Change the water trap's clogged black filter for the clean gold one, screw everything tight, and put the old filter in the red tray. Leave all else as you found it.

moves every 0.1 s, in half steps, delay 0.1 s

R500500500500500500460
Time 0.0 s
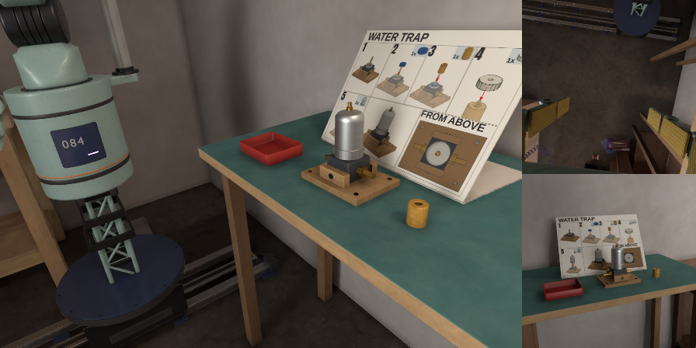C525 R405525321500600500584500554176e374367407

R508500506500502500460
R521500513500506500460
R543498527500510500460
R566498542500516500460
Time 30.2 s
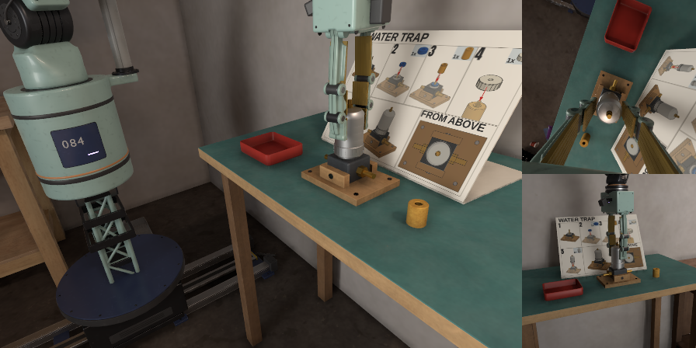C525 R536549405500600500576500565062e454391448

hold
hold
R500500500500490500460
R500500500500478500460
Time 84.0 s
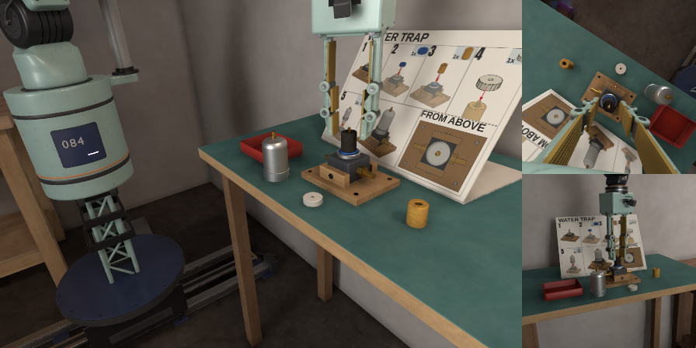C525 R535552405499600500417499556052e455393447

hold
hold
hold
R500500500500500500460
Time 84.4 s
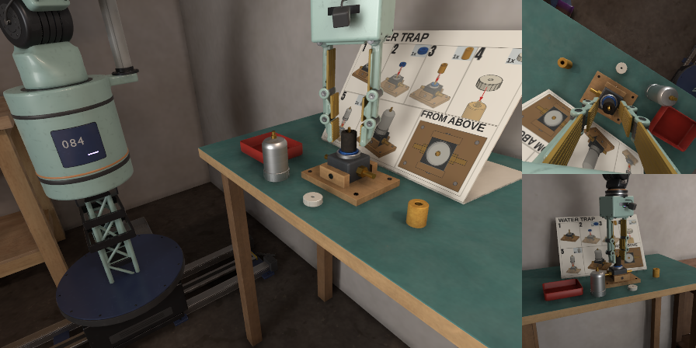C525 R536553405500600500417500556052e455393447

R500500500500500500460
R500500500500500500460
R500500500500500500460
R500500500500500500470
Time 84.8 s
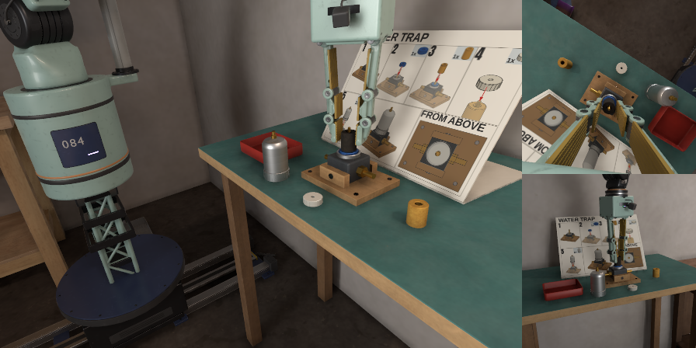C525 R536553405500600500417500556029e455393447

hold
R500498500
R500484500
R500466500
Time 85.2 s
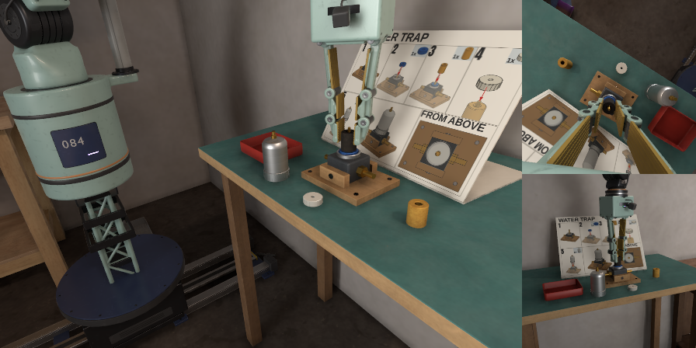C525 R535553405500600500417500556029e455393447

R499446501
R499438501500498500500
R496438504501496501500
R491448511501494501500
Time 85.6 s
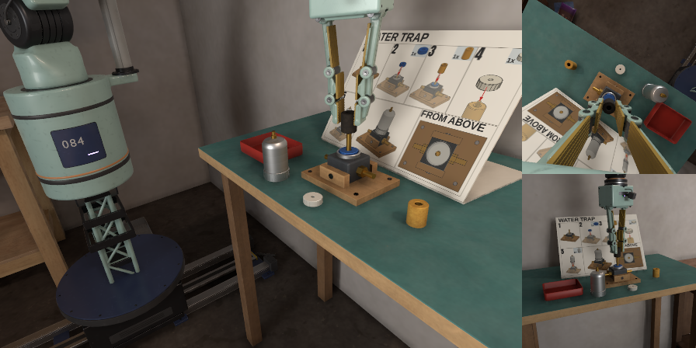C525 R535540405500600500417501555029e451386450

R478470529501494501500
R461490549500492500500
R447514566500492500500
R438530577501492501500
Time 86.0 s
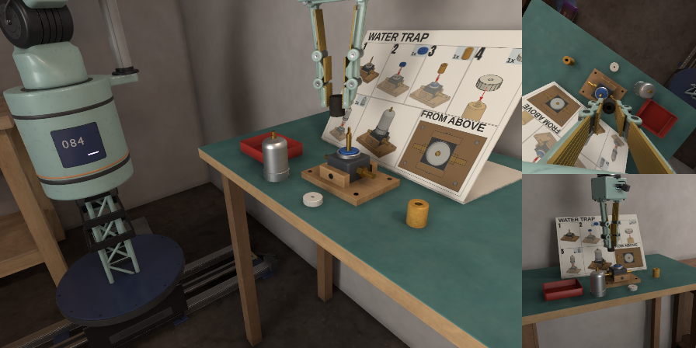C525 R528538415501600499414501551029e446378456

R435540580503492503500
R435542580501492504500
R435544580503492503500
R435544580503492503500
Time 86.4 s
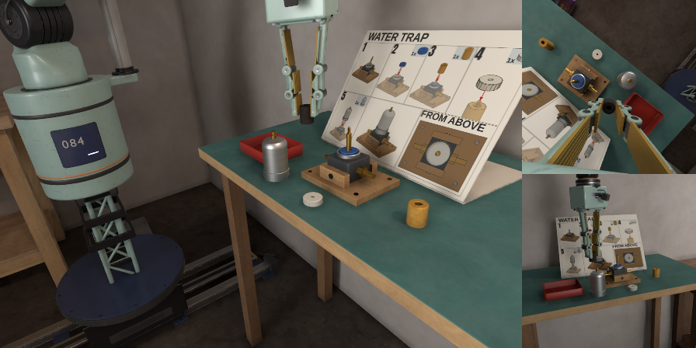C525 R514547431501600499411501546029e443373463

R437544578503492503500
R438542577503492503500
R444538569503492503500
R453530557503494503500
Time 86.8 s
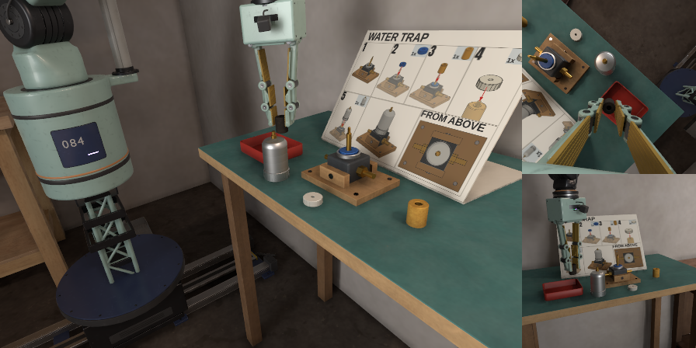C525 R501556447501600499408501540029e443371469

R467522541
R480514525501498501500
R490506513
hold
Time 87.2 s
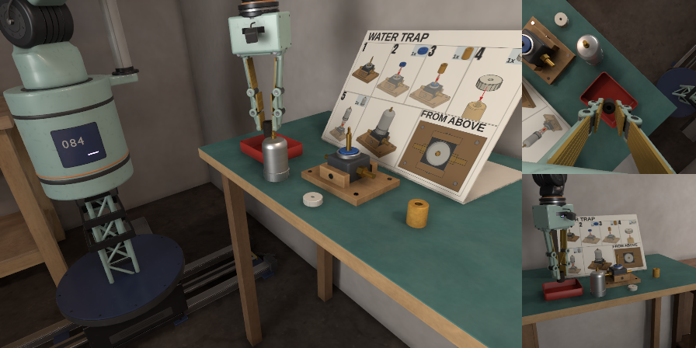C525 R496560454500600499408501539029e444370472

hold
hold
R501510496
R504522493
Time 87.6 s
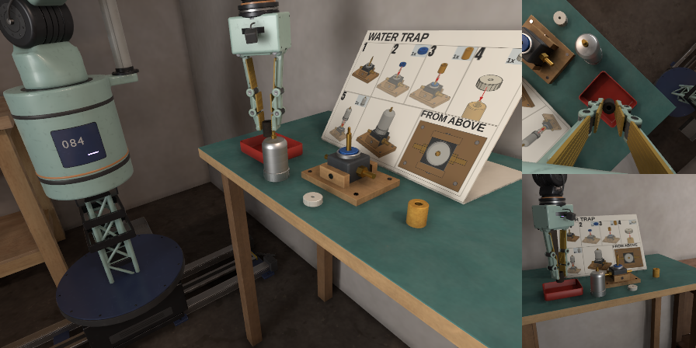C525 R496560454500600500408500539029e445371472

R503534494
R501538499
R500534500
R500526500
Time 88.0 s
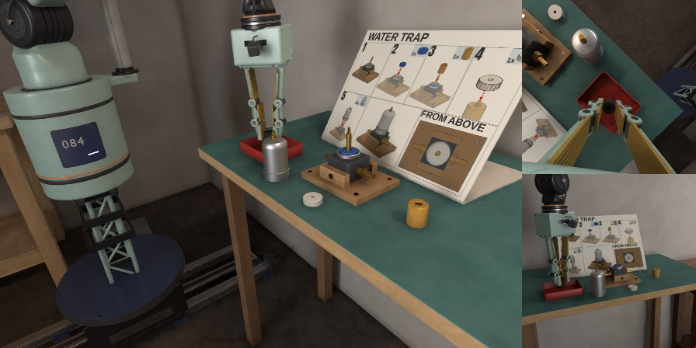C525 R497568453500600500408500539029e450376470

R499516501
R500512500
hold
hold
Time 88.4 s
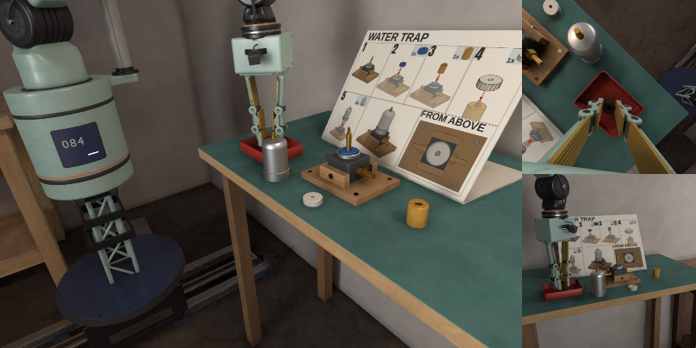C525 R497570453500600500408500539029e451378469

hold
R500502500500500500527
hold
hold
hold
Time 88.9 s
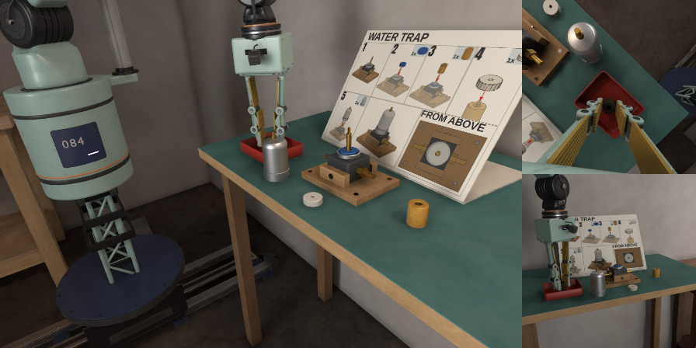C525 R497570453500600500408500539048e451378469

hold
hold
R500496500
R500484500
R500468500
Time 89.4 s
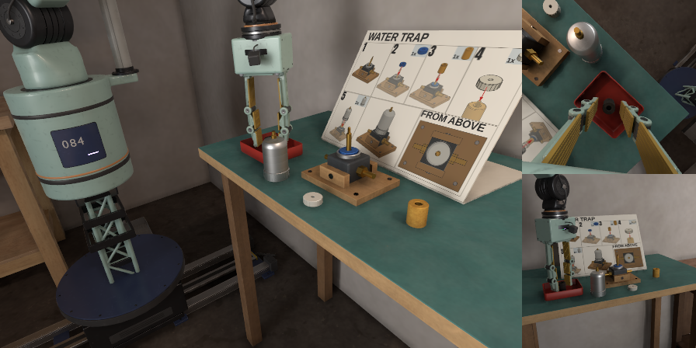C525 R497570453500600500408500539056e450377469

R501446499
R504430493
R514418478
R525418459501502501500
